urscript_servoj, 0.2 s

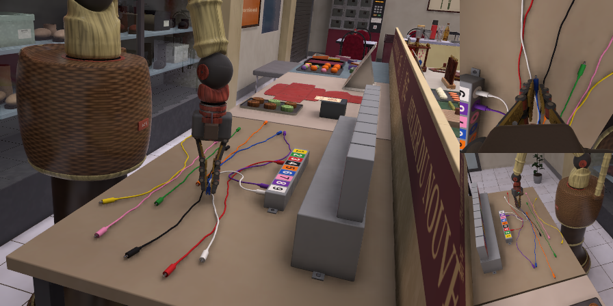R joints 23 30 40 93 0 17 48, 497 -201 48, 0 0 -100, -95 -32 0, 11. Torso joints 348. Base. Camera 838 -1136 486, -28 90 -34, 94 32 7
servoj([0.4070, 0.5287, 0.6925, 1.6150, -0.0036, 0.2960, 0.8460])
rq_move(234)
set_torso([0.348])
set_base([0.000, 0.000, 0.0000])

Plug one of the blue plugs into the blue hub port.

servoj([0.3545, 0.4678, 0.6717, 1.6490, -0.0015, 0.3452, 0.7225])
rq_move(255)
